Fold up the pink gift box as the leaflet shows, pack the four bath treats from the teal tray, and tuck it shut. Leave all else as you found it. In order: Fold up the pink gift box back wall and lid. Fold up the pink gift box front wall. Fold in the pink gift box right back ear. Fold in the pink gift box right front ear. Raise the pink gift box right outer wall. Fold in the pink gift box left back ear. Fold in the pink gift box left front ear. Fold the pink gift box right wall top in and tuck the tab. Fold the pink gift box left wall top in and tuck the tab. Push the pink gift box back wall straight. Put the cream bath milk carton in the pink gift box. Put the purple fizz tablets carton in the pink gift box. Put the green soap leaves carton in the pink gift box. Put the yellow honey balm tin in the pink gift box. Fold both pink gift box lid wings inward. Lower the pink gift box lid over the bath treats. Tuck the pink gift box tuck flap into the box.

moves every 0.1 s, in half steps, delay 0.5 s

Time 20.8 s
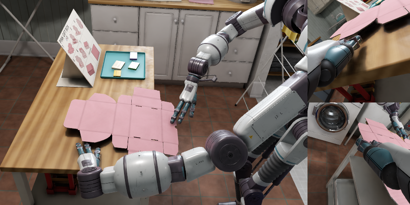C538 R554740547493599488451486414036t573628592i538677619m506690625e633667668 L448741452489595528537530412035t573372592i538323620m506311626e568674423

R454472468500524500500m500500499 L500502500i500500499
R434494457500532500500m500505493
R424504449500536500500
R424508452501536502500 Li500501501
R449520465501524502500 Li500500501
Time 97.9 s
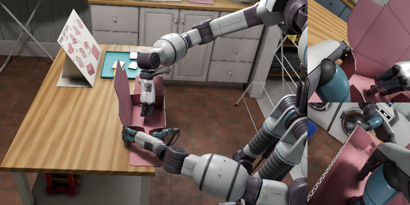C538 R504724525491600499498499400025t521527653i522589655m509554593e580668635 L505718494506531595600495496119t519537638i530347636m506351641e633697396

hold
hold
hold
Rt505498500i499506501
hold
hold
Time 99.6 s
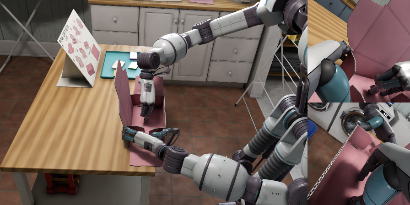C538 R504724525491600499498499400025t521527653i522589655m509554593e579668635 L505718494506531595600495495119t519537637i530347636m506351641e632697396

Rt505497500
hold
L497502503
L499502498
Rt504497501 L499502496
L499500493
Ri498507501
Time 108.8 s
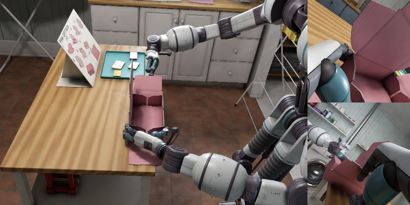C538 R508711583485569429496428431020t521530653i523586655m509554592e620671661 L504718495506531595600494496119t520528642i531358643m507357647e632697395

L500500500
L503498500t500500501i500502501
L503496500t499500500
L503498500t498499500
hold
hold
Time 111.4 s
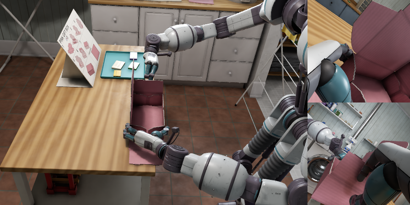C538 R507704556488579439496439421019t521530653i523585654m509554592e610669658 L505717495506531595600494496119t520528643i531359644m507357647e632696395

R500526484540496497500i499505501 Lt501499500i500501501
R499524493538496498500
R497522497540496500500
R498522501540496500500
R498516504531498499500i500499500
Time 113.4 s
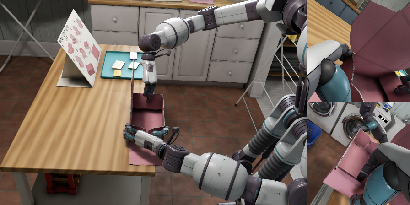C538 R506714548493600497500497400018t521533653i522588655m509554592e587655653 L505717495506531595600495496119t520528643i531359644m507357647e632697395

R499512498t500504500i500502501
R500512497503500500500t500504500 Lt499499500
R502512499t500499500 Li500501501
Rt500503499i500494499 Lt499499499
Rt501506498i501491499m500500498 Lm501501499
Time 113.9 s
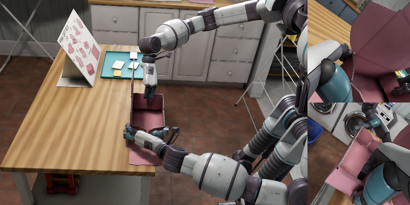C538 R507716547493600498500498400013t521539653i522590654m509554592e587656652 L505717495506531595600494495119t519528644i531359643m507357647e632696395

Rt501507498m500500496 Lt501499499
Rt501509498i501492499
Rt501510497i501492498m500500496
Rt501511497i501492498m500500496 Lt502500500m500501501
Rt501511497i501492498m500500496 Lt503500500
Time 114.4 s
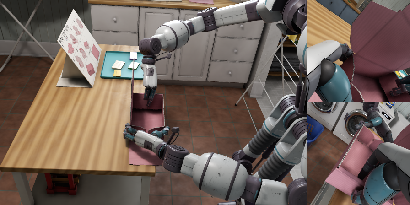C538 R507717547492600500500500400013t521539653i522590655m509554590e587656652 L505717495506531595600494496119t519528643i531358644m507357647e632696395

Rt502511497m500500496 Lm499501501
Rm500500496
Rt501508498 Lt502501501
Rm500501497 Lm500501501
Rt502512496i501491498m500500499 Lt501501501
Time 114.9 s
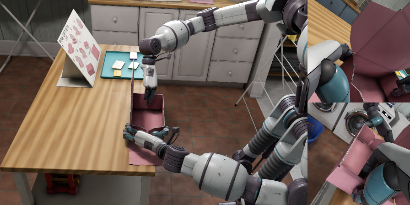C538 R507718547493600500500500400006t521543652i523585654m509555584e587656652 L505717495506531595600495496119t521527642i531358644m508357646e632696395

R500500497t502513496i501490498m500500501 Lt500500501
R500498497t502514496i501489498m500499502 Lt500499500
R500494497t502514496i501490498 Lt498499500
R500492497t502515495i501490497m500500501e494492502 Lt497499500
R500492497t502517495i502489497 Lt500500499
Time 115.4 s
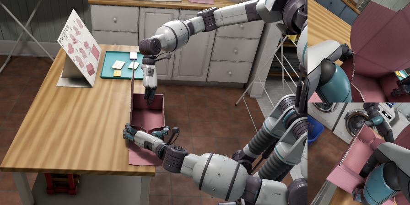C538 R507718547493600500500500400004t521545652i523583653m509556579e587656652 L505717495506531595600495495119t521528643i531358644m507357647e632696395

R500494494t502518494i502488497 Lt500500499
Rt502518494i502488497 Lt501500499
Rt502520493i502486496m500500499
R500498497t502521492i502487496 Lm500502500
Rt503523491i502487496 Lt502499501
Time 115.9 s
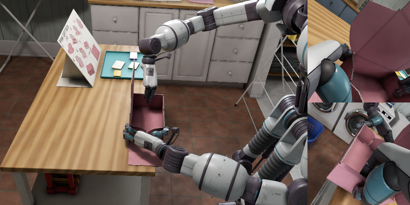C538 R507717548493600500500500400000t522548651i524578653m509555581e586655653 L505717495506531595600494496119t519528643i531358643m507357647e632696395

Rt502523491i502485495m500500499 Li500503501
R500496494t503524490
R500494494m500500499 Lt500500501
R500492494
Li501503502
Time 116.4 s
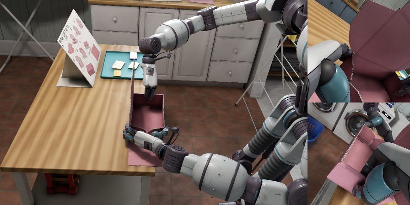C538 R507717548493600500500500400000t523551652i524574653m509556580e586655653 L505717494506531595600494496119t520528642i531358643m507357647e632696395

R502494496 Lt498500500
R502494496
Lt498500499
hold
R500498494
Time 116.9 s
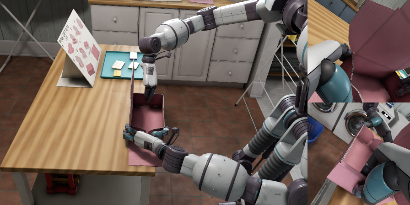C538 R507716548493600500500500400000t522551652i524575653m509555579e586655653 L505717494506531595600494495119t520528644i531358643m507357647e632696395

Lt501499499
R500502494t503518493i502488496m500500499 Lt501499500
R500512494t502515494i501491497 Lt501499500
R502518493t502513496i501493498 Lt502500500
R502520493t502512496i501495498
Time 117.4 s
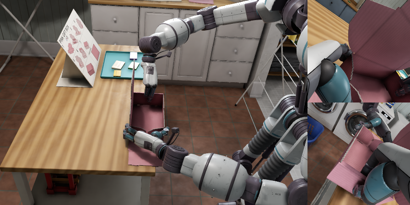C538 R507715548493600500500500400000t522551652i524575653m509556579e586655653 L505717494506531595600494496119t519528643i531358644m507357647e632696395

R500518494t502511496i500496499 Li500504501
R500524494t502511496i500497499 Lt502500501m500501501
R500528494t500510496i500496499 Lt503500501
R500530494t500511497 Lt502500501
R500534494t500511497 Lt500499500i500504502
R502538496i500498500
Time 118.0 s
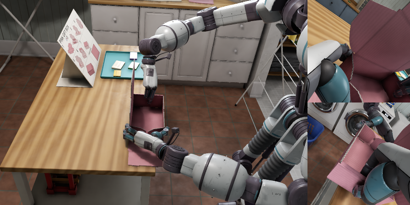C538 R507718547493600500500500400000t523550652i524575653m509556578e587656652 L505717495506531595600494496119t521528642i531358644m507357647e632696395

R502540499
R502546499
R502548499 Lt499500500m500502500
hold
hold
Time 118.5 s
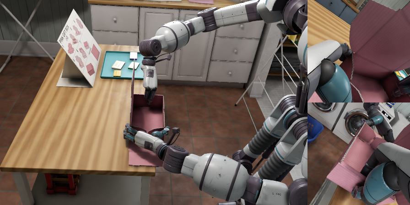C538 R507719546492600500500500400000t522546653i524573652m509556574e586657651 L505717494506531595600495496119t521528643i531358643m507357647e633696395

R503536500 Lt499503500i499502501m500500499
R503524500 Lt499503499m500500498
R503514500 Lt499503499i499502500m500499498
R502506499 Lt498501499
R502504499 Li500501500m500499500
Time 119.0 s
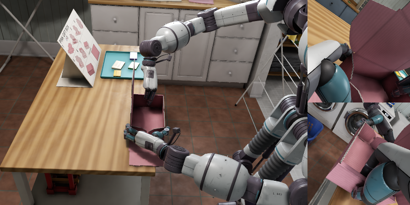C538 R506719546491600500500500400000t522545654i524572652m509556573e586657651 L506717494505531595600495496119t521528643i531358643m507357647e633697395

Ri500499499
Rt500512496 Lt500499500i500499500
hold
Lt501499500
Lt501499500i501500499
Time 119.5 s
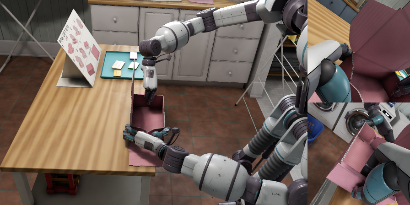C538 R507719546492600500500500400000t522546654i524573653m509556575e586657652 L505718495506531595600494496119t520531642i530359643m507356645e632697395

hold
Lt502500501i501500500
Lt502503499i501496498m500497498
L500502500t503504498i500492496m499495496
Rt501512496i501496499 L502502499t502505498i500490495m499495497
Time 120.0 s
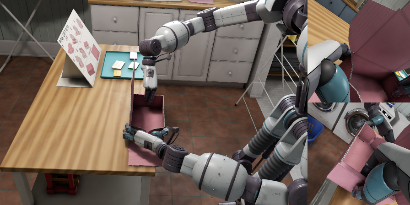C538 R507719547492600500500500400000t522547653i524574653m509556576e587657652 L505717495506531595600494495119t519530642i530357642m507355645e632696395

L502504496t502505497i499493496
Lt500504498i499498500
Ri500496499 L500502497t499500500i499502502
Lt499499501
Lt499499501i500503503
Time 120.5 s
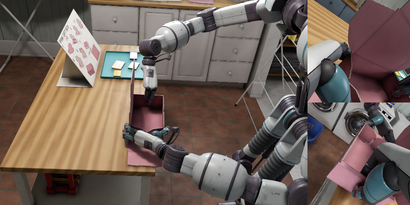C538 R507719546492600500500500400000t522548653i524574653m509556576e586657652 L505717495506531595600495495119t522531642i531351639m507352642e632696395

Lt500499500i500502502
hold
Li500502501m500501500
Lt500498501i500504502m500502501
Lt500497502i500505502
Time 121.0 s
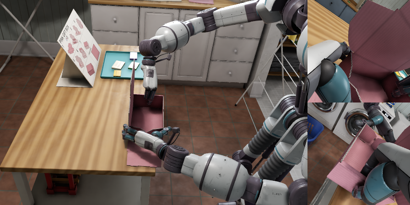C538 R507719546492600500500500400000t522548653i524574653m509556576e586657652 L505717494506531595600494496119t521535640i530349639m506350642e633696394

Rt500509497i500498499 Li500504502
R502510499t500508498i500499500 Lm500501500
R502512499t500507498i500501500 Lt500498501
R502514499t500506498 Lm500501501
Ri500501500m500500503
R502516499i500502501m500500504 Lt500501499
Rm500499505 Lt500502499
L498502501i500501501
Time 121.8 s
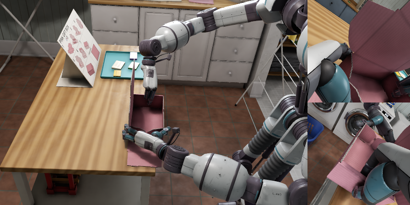C538 R507719546492600500500500400000t522547653i524574653m509556576e586657652 L505717494506531595600494496119t522532641i530353641m506352642e633696394

Rm500499506 Lt500503499i500497499m500497498
R500516500 Lt500502499i500497498
Ri500501500
Rt500506499
Rm500500506
Li500501501
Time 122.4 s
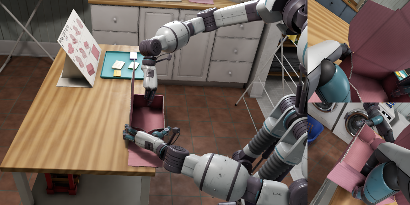C538 R507719546492600500500500400000t522547653i524577654m509556576e587657652 L505717494506531595600494496119t522532641i530353642m506353643e633696395

Rt500505498
hold
hold
hold
hold
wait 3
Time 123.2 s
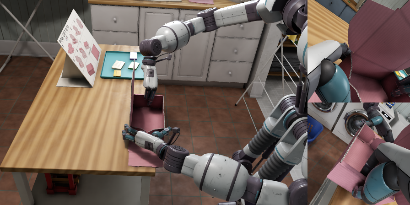C538 R507719546491600499500499400000t522547653i524578654m509555578e587657652 L505717494506531595600494496119t522535640i530351641m506350641e633696395

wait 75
Rt500504499m499501505
R500520500t500499499m499500506
R500522500t499492500i499501501m499500509
Rt499490500m500499510
Rm500499511
R501524502m500500511
Rm500500513
Rm500501514
Rm499502515
Rm499502515
Rt500502500i500498500m499503514
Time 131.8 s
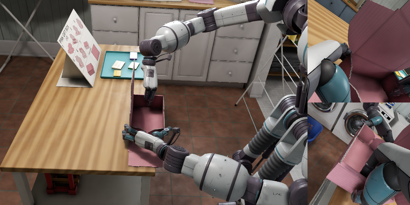C538 R507718546491600499500499400008t521538653i523579655m509554581e587657652 L506717494506531595600495496119t522534640i530351641m506350641e633696395

R502528499503500495500t501505500i501495500m500502509
R502526496m500503507 Li499500499
R502524493t500505500i500495500
R503520492502502496500t500504500i500495500
Rt500504500i501495500
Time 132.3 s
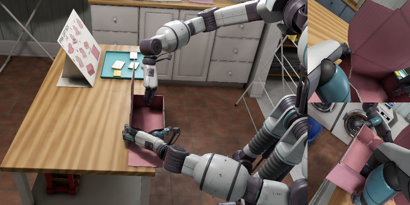C538 R507718546491600499500499400008t521537653i523579655m509552586e587657652 L506717494506531595600494496119t522534640i530351641m506350641e633696395

Rt500499500i501494500 Li501500501
R503516497i501495500
R503512497t501510497i501491497m499501506 Lt500499500
R502508499t502521493i503482492m499501502
R503504500t503529489i504475488m500501498
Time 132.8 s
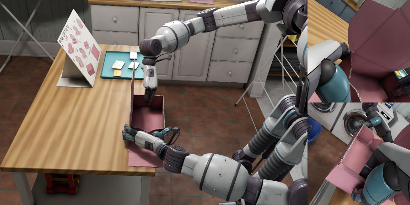C538 R507718545492600499498499400000t521543653i524572655m509553586e586657651 L505717494506531595600494496119t522534640i529351640m506350641e633696395

Rm500500497
Ri503476489m500500497
R502502499m500500496 Lt501501500
hold
Rm500501497 Lt502501500
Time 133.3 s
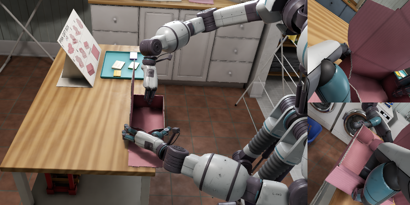C538 R507718545492600500498499400000t521544653i525568655m508554586e586657651 L505717494506531595600494496119t521533641i530351641m506350641e633696394

hold
hold
R502504499t502524491i502478490m500501498
R504506499t502521493i501482492e498494501
R506506498500502500500t502518494i501485494 Lt501500499
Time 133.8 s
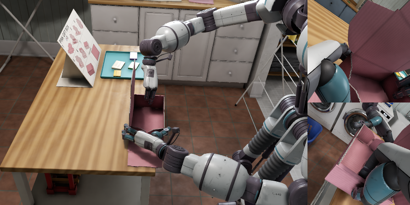C538 R507718545493600500498500400000t523545653i527568655m509554581e586657651 L505717494506531595600495495119t521534640i530351641m506350641e633696394

Rt502516495i502487495 Li499500500
R504506499t502515496i501488496
Rt502514496i501489496
Rt503513496i502490496
hold
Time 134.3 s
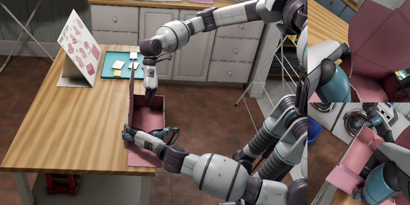C538 R507718545493600500498500400000t521544653i525568654m509556578e586656652 L505717494506531595600495495119t521534640i530351641m506350641e633696395

Ri502490497 Lt503501500
Rt503512497 Lt504500500
Ri501491497
hold
Lt502503498i500499499m500499499
L501502502t502503497i501497496m500497497
L503502500
L504502499t501500498i500497497
L503500500
hold
